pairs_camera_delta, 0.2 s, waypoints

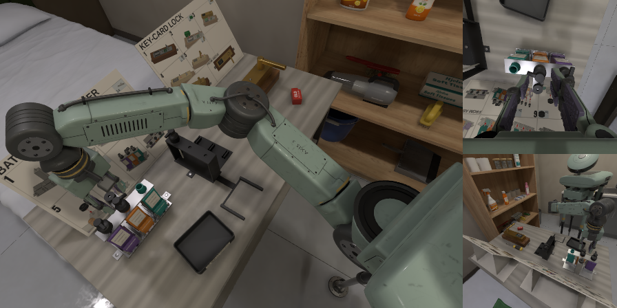R -283 101 593, 9 55 83, -46 76 -46, 40. Base. Camera 1509, -9 -55 -83

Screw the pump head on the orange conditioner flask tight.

position x=+0 y=+0 z=+0 rotation rx=-2.3 ry=-14.4 rz=-22.0 | base forward=+0 left=+0 turn_left=+0.0
